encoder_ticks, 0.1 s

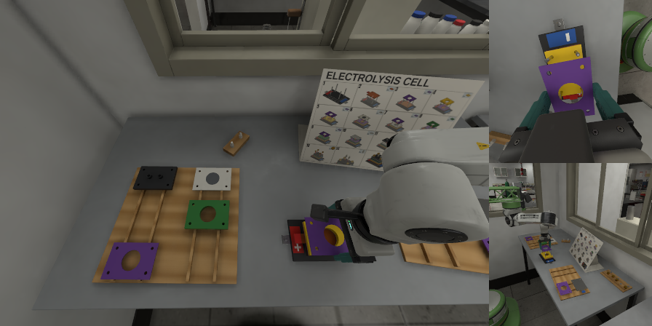R joints 62 101 -115 138 -101 65 -16, 578 -15 112, 0 0 -100, -100 -4 0, 83. Torso joints 472. Base. Camera 511 197 529, 52 2 -85, 3 -100 0
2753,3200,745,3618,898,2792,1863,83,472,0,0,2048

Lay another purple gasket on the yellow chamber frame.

2790,3211,736,3608,903,2777,1813,73,472,0,0,2048
